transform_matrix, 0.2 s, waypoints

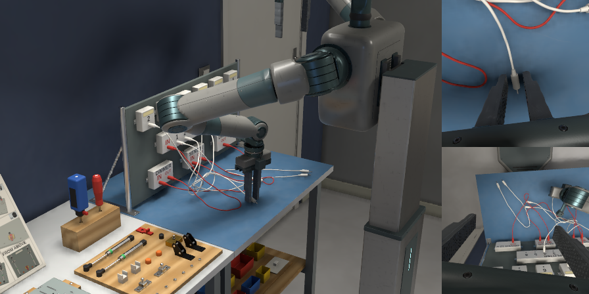R 342 -106 1467, 1 0 -100, 18 98 0, 128. L 356 118 919, 3 -1 -100, -24 -97 0, 26. Base. Camera -655 1761 1909, 53 -76 -38, -82 -57 -1
right matrix: -0.984 0.179 0.013 0.342 0.179 0.984 0.001 -0.106 -0.012 0.003 -1.000 1.467; gripper: 0.128
left matrix: 0.969 -0.244 0.031 0.356 -0.244 -0.970 -0.006 0.118 0.031 -0.002 -1.000 0.919; gripper: 0.026
base: 0.000 0.000 0.000

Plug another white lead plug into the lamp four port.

right matrix: -0.984 0.178 0.013 0.342 0.178 0.984 0.001 -0.106 -0.013 0.004 -1.000 1.467
left matrix: 0.969 -0.244 0.030 0.356 -0.244 -0.970 -0.006 0.118 0.031 -0.001 -1.000 0.919; gripper: 0.001
